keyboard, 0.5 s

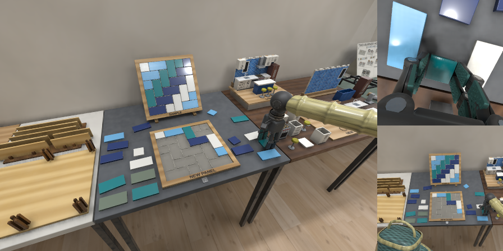R 391 599 617, 1 100 0, -29 0 96, 53. Base. Camera 621, 0 63 78, 100 0 0

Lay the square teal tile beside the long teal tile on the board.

> a1 r5 w1 x15
